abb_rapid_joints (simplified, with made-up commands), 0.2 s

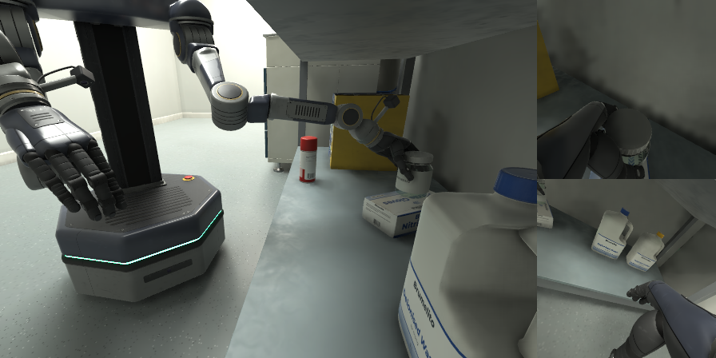R joints -5 24 3 108 17 -92 -14, 503 -114 220, 5 12 -99, 91 40 9, 96, tips 15 -12 123, 21 106 124, 4 106 125, -13 107 122, -28 104 102. L joints 1 58 78 58 -51 -27 49, 621 584 148, 68 8 -73, 10 -100 -1, 71, tips 15 -5 124, 21 -90 125, 4 -92 125, -12 -90 121, -27 -86 110. Torso joints 108. Camera 927 -91 374, -78 52 -36, 56 83 -1
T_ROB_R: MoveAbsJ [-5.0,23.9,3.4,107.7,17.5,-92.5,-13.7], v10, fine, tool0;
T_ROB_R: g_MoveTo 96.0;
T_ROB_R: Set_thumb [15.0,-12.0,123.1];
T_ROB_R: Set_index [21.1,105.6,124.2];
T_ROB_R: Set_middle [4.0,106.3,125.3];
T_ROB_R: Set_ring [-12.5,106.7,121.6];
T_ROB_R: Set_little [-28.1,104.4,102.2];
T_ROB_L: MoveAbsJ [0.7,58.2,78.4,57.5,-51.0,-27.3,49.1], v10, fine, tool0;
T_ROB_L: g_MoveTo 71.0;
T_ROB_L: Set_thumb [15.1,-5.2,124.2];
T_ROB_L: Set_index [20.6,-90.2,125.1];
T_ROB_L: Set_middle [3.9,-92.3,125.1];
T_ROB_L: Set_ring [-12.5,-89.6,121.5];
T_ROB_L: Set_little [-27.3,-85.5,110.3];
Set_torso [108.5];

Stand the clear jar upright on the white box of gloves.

T_ROB_L: MoveAbsJ [1.8,57.5,78.4,55.6,-51.3,-25.7,49.8], v60, fine, tool0;
T_ROB_L: g_MoveTo 56.6;
T_ROB_L: Set_thumb [15.7,-35.4,120.3];
T_ROB_L: Set_index [21.0,-73.4,125.2];
T_ROB_L: Set_middle [4.1,-82.7,124.3];
T_ROB_L: Set_ring [-12.4,-85.2,121.5];
T_ROB_L: Set_little [-28.0,-88.1,109.1];
